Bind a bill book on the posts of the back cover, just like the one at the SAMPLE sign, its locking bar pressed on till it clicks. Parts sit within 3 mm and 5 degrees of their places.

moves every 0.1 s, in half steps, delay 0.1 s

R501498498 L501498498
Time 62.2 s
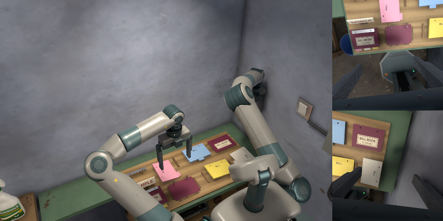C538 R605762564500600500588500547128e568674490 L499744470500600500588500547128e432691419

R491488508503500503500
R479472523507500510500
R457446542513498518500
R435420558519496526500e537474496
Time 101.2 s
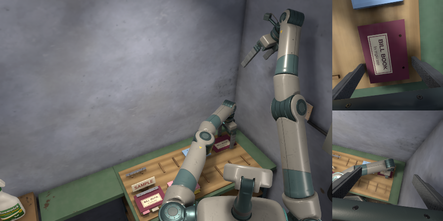C538 R593663544469586542585505553128e603663454 L577817574500600500457500590119e533746500

hold
hold
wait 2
L497498495500500500460
L497496495500500500460
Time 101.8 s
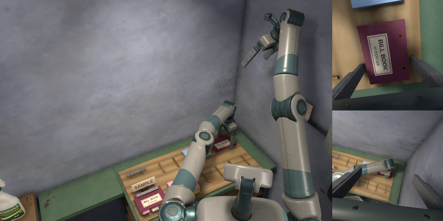C538 R593663544469586542585505553128e603663454 L577818574500600500457500590116e532747500

L498498493500500500460
L498498493500500500490
L496482493500500500490
L496456493500500500490
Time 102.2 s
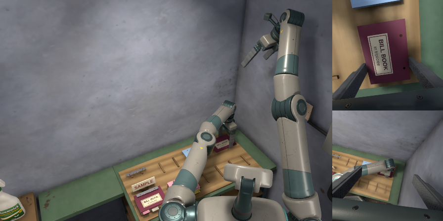C538 R593663544469586542585505553128e603663454 L577818574500600500457500590104e534747500

L493438490
L483442479
L476454468
L471464463
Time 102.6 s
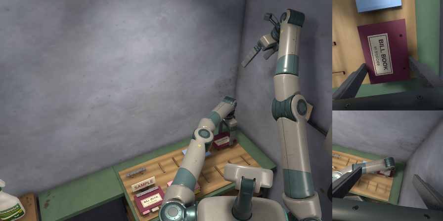C538 R594663544469586542585505553128e603663454 L576810573499600500457500590104e531742501

L472468461
L469472456e421466513
L458478442e402460509
L444488426e383462508
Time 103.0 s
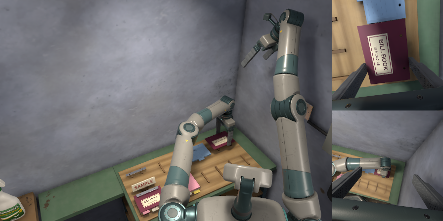C538 R593663544469586542585505553128e603663454 L572805567500600500457500590104e514735505

L430492409e366468503
L420496396498500499500
L414496388
L412498381
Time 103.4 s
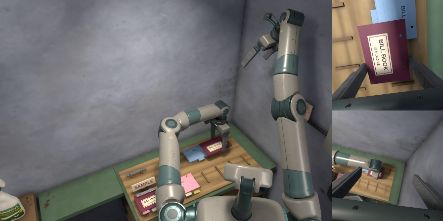C538 R593663544469586542585505553128e603662454 L561804553500600501457499590104e493728505

L412496381
L412498381
L410496380
L410498380e390484462
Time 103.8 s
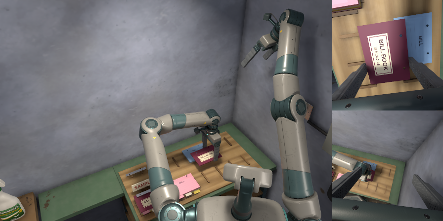C538 R593663544469586542585505553128e603662454 L546804535500600501457499590104e471724502

L410498380
L411498383
L411498383
L413496383
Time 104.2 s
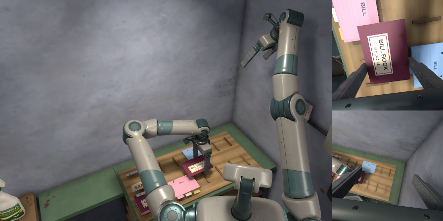C538 R593663544469586542585505553128e602662454 L532804516501600501457499590104e452722495

L416498388e411500447
L424500397e419498448
L439508416
L457518440
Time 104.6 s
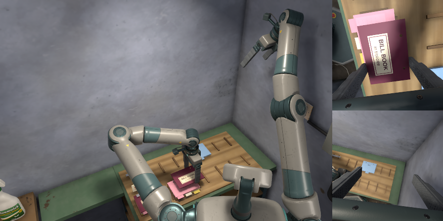C538 R593663544470586542585504553128e603663454 L518804498501600501457500590104e437721486

L477522464
L490516483
L498506493
hold
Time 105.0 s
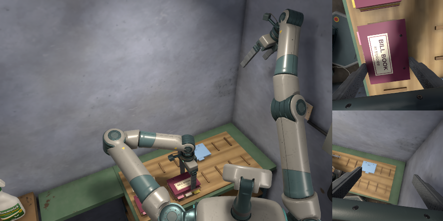C538 R593663544470586542585504553128e603663454 L514807493500600500457500591104e431723483

hold
hold
L502496499502500501500
L504498501504500501500
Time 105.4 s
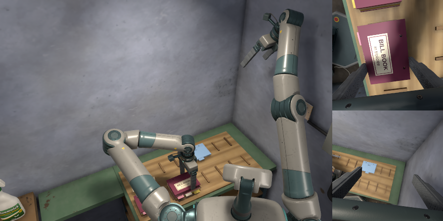C538 R593663544470586542585504553128e603663454 L514807493500600500457500590104e431723483

L504502501
L502506499
L503512497
L502518499
